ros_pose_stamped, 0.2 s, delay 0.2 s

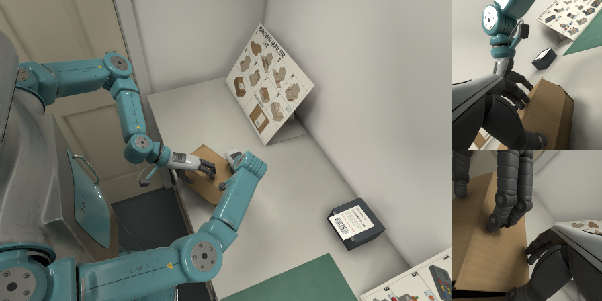R 539 50 943, 12 4 -99, 5 100 4, 62, tips 14 3 124, 17 88 124, 4 72 124. L 419 57 964, 34 -12 -93, -87 32 -37, 60, tips 16 -11 124, 20 -87 125, 4 -85 125. Base. Camera 281 -441 1781, 25 56 -79, 92 -38 2
right_pose: {position: {x: 0.5392, y: 0.0497, z: 0.9433}, orientation: {x: 0.026, y: 0.998, z: 0.021, w: 0.062}}
right_gripper: {position: 0.0623}
right_thumb: {thumb_x: 0.0144, thumb_y: 0.0027, thumb_z: 0.1240}
right_index: {index_x: 0.0169, index_y: 0.0877, index_z: 0.1243}
right_middle: {middle_x: 0.0038, middle_y: 0.0723, middle_z: 0.1236}
left_pose: {position: {x: 0.4189, y: 0.0569, z: 0.9642}, orientation: {x: -0.563, y: 0.805, z: -0.152, w: 0.108}}
left_gripper: {position: 0.0598}
left_thumb: {thumb_x: 0.0156, thumb_y: -0.0112, thumb_z: 0.1240}
left_index: {index_x: 0.0205, index_y: -0.0873, index_z: 0.1250}
left_middle: {middle_x: 0.0042, middle_y: -0.0847, middle_z: 0.1254}
base: {forward: 0.0000, left: 0.0000, turn_left: 0.000}

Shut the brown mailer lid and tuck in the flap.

right_pose: {position: {x: 0.5324, y: 0.0539, z: 0.9213}, orientation: {x: 0.016, y: 0.999, z: -0.001, w: 0.052}}
right_gripper: {position: 0.0502}
right_thumb: {thumb_x: 0.0164, thumb_y: 0.0269, thumb_z: 0.1230}
right_index: {index_x: 0.0210, index_y: 0.0726, index_z: 0.1243}
right_middle: {middle_x: 0.0038, middle_y: 0.0764, middle_z: 0.1246}
left_pose: {position: {x: 0.4032, y: 0.0594, z: 0.9465}, orientation: {x: -0.571, y: 0.818, z: -0.051, w: 0.036}}
left_gripper: {position: 0.0478}
left_thumb: {thumb_x: 0.0157, thumb_y: -0.0196, thumb_z: 0.1237}
left_index: {index_x: 0.0214, index_y: -0.0811, index_z: 0.1248}
left_middle: {middle_x: 0.0040, middle_y: -0.0820, middle_z: 0.1249}
base: {forward: 0.0002, left: 0.0001, turn_left: 0.000}
